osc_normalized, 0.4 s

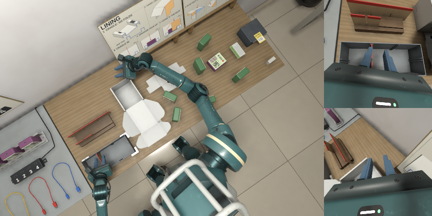R 673 -180 180, 52 55 -65, 72 -70 -1, 29. L 441 218 106, 61 -31 -73, -44 -90 1, 30. Base. Camera 267 -81 1267, 10 -11 -99, -74 -67 0

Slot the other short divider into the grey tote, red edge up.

[0.000, 0.000, 0.000, 0.000, 0.000, 0.000, 0.46, 0.105, -0.152, 0.019, -0.010, -0.014, -0.448, 0.45, 0.000, 0.000, 0.000]
